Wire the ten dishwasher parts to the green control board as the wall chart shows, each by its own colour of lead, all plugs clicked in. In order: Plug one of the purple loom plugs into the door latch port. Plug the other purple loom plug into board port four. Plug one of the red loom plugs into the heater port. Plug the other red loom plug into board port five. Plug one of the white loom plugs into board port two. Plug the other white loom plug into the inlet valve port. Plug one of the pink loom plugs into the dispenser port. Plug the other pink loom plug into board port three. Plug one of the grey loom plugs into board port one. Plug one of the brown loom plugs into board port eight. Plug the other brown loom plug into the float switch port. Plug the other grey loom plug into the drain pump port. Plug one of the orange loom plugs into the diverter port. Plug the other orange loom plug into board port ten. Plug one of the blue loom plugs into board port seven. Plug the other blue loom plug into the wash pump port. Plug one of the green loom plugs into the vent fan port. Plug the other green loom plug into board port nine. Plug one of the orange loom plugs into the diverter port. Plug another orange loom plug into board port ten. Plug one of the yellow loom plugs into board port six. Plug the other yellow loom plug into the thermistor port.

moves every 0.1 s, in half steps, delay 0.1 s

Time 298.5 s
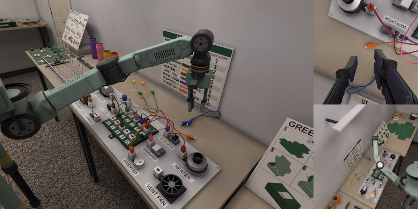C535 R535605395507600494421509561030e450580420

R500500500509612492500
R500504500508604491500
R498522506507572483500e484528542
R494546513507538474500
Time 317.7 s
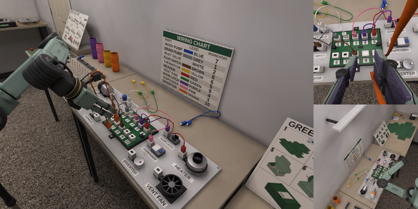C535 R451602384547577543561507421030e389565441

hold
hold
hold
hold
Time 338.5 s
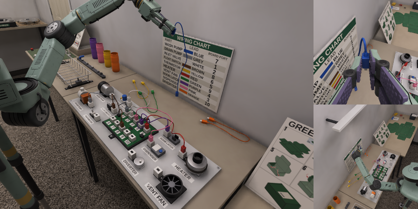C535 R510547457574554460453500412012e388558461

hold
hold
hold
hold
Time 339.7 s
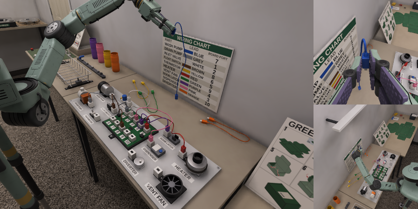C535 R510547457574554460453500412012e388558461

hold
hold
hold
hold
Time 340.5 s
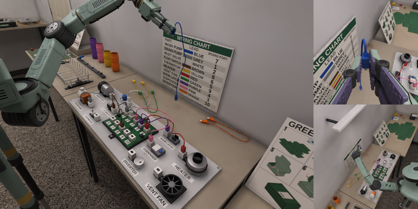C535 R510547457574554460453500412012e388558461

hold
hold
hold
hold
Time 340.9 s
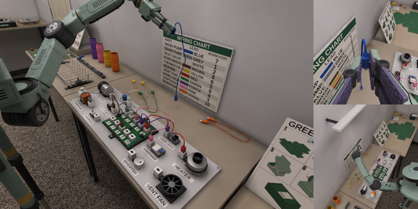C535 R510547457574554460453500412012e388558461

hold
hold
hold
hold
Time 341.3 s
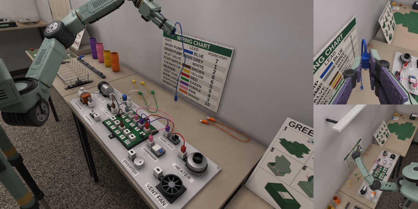C535 R510547457574554460453500412012e388558461

hold
hold
hold
hold
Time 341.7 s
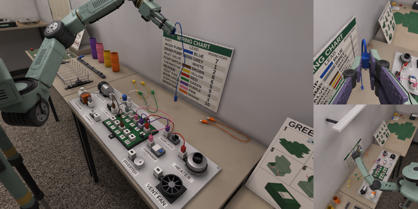C535 R510547457574554460453500412012e388558461

hold
R500502497502498501500
R502504491503496505500e507504501
R502506486506490511500e514508502
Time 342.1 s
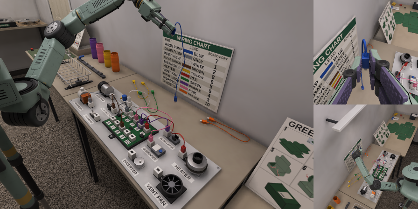C535 R510547457574554460453500412012e388558461

R503506484508484518500e524508500
R505504488508476521500e530504497
R504498495507470522500e536500492
R502494501507466522500e542496486
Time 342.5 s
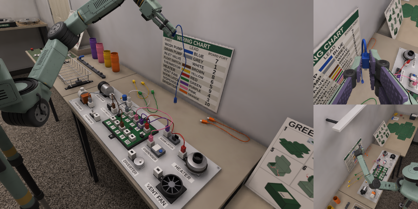C535 R510548454571564471463500407012e392559461

R499488507507464522500e546494481
R499486507505468518500e541492480
R499490504504478511500e528494487
hold
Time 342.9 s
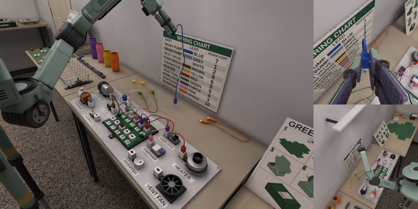C535 R510546455565575490486500401012e401559458

hold
hold
R500500500
hold
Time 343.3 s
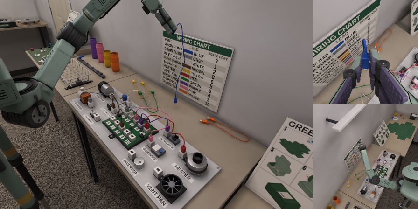C535 R510546455564576494490500400012e403558457

hold
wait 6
R500524500500516503500e515530513
R497548500500530506500e524552524
R493566499499538507500
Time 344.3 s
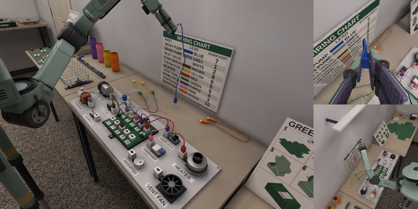C535 R510547455564577492487501401012e403560458

R484562494502540507500
R471552482503540505500
R456548472503540505500
R442550463500538506500e466536526
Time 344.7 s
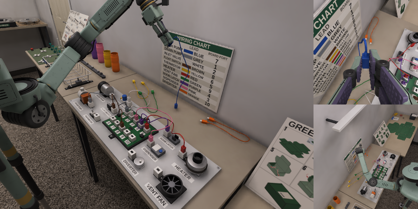C535 R507559454556579476460501408012e405571463

R432552456500536506500e459540528
R425558452502528504500
R426564451502518504500
R426572451
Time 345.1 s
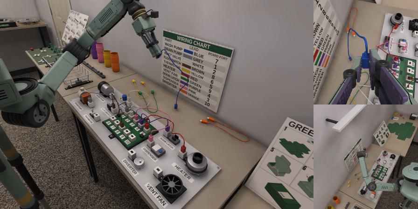C535 R494570445547581465439501421012e397579469

R426574451499504504500
R428576452
R432572456500500503500
R456546472500500503500
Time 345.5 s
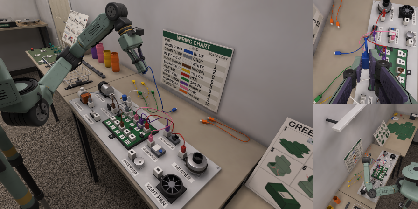C535 R477587434544582464436500423012e380594475

R482518487
R498502499
hold
hold
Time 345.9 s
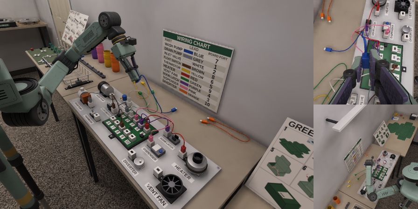C535 R473591431543583464436500423012e379595476

hold
R500502500
R495506496498504499500e492504501
R489518491495510496500e472508502
R480530483492518491500e451514502
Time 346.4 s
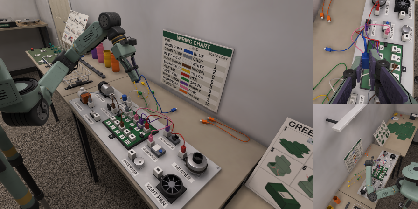C535 R473592431543582463435500424012e378596476

R470544476488526487500e432514499
R460554470483530485500e415514494
R452560466479532484500e404508488
R445562462475530483500e400506481
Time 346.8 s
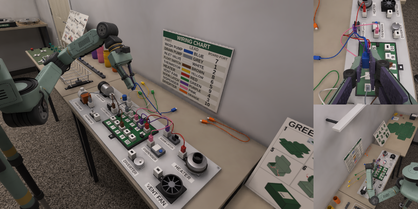C535 R468600426542576450424500435012e365598475

R444562461471524482500e395492471
R444560464469514481500e390484462
R449550474469504481500e394474454
R456540483471492482500e402468448
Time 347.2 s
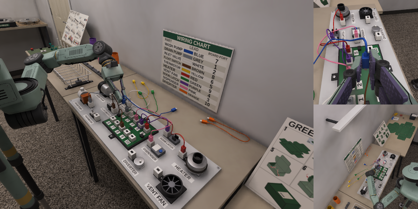C535 R457613418542559431414500448012e344597470

R467532492472484483500e412464446
R476526500478480486500e432468451
R483520507485480490500e446476458
R489514506491484492500e463488470
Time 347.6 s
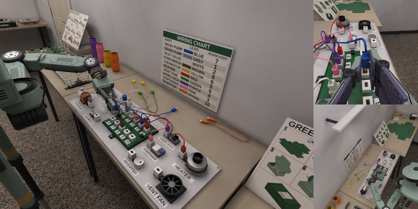C535 R450620416554539426419500441012e326591459

R493508505494490495500e479492482
Re492494493
hold
hold
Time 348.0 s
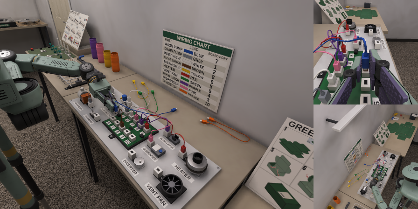C535 R448622417562533429425500434012e321589455

hold
R501544498502502501500
R501582498
R501572498502502501500
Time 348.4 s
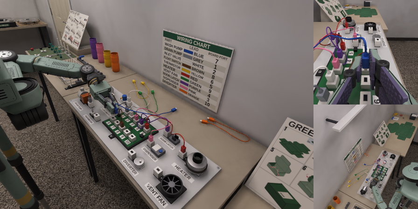C535 R448630417561533428424500435012e322593457

R500532500
R498514499
R498512499
R500510500
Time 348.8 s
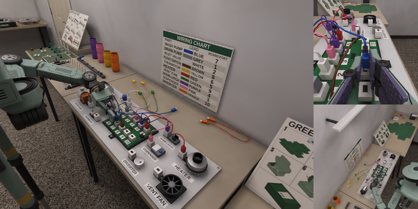C535 R448635417561535428424500435012e323595458

R500506500
hold
R500504500
hold
hold
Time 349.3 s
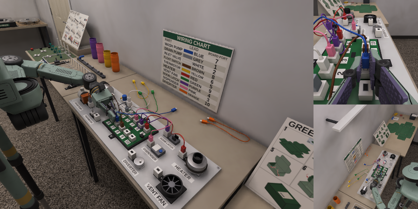C535 R448636417561534428424500435012e323596458

R498508499503500503500
R498514499
hold
R500514500503502503500
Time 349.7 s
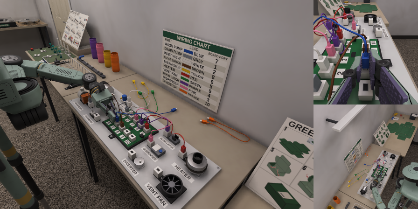C535 R448636417561534429424500435012e323595458

hold
hold
R501510498507500514500
R504506498509500524500
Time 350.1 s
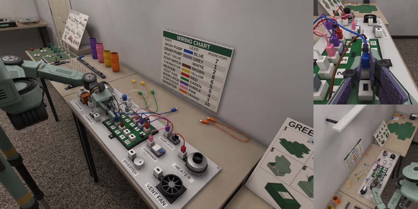C535 R448636417561534428424500435012e323596458

R505506497510500528500e540412503
R505506497509500524500
R504506498507500517500
hold
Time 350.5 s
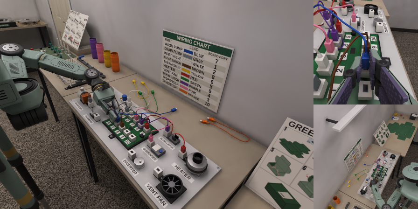C535 R450636416555547431425491435012e329582459

hold
R500504500502500501510
R500500500502500501507
hold
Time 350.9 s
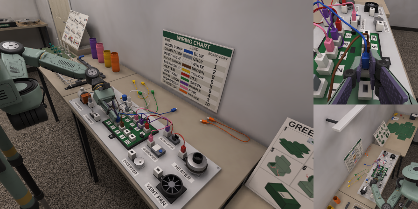C535 R450636416554548431425490434014e330580458

R498498499503502500500
R496492499510502495500
R496486499516502490500
R496490499514502491500
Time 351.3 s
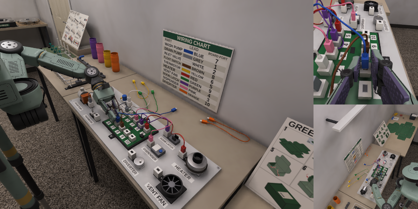C535 R449635416555550433425495435019e329579458

R497496500507502495500
hold
hold
R501500498500500500481
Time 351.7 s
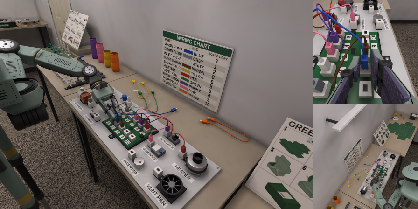C535 R449634416556552435424500435019e328578456

hold
hold
hold
hold
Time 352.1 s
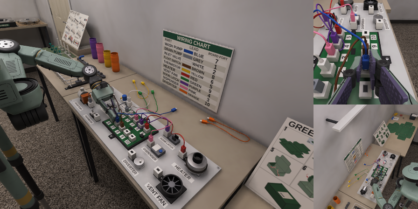C535 R449634416556552435424500435013e328578456

hold
hold
hold
R497504503491500492500
R496506505483500485500
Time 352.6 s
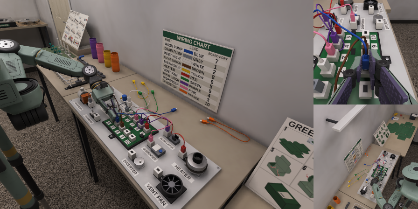C535 R449634416556552435424500435012e328578456

R496510505484500488500
R499514502493500496500
R500518500502500501500e506496502
R501522498506500505500
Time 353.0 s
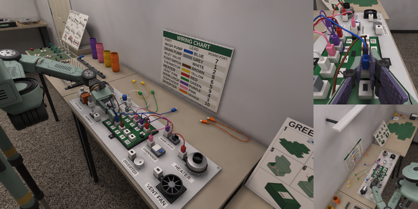C535 R448635417559541431424500435012e324589457

R501518498
hold
hold
R501508498505500504510
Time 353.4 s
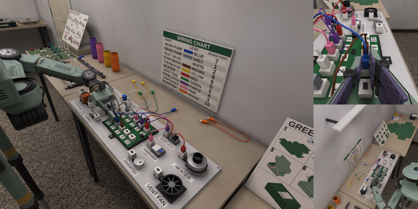C535 R448636417559542431424500435012e324588457

R503504497505500504511
R503502497
hold
hold
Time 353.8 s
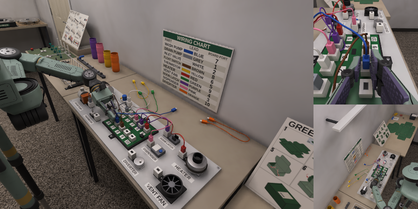C535 R449636417559543432424500435021e325586457

R495498503
R474484530
R454462555502502501507
R462430546510504504500e472452459
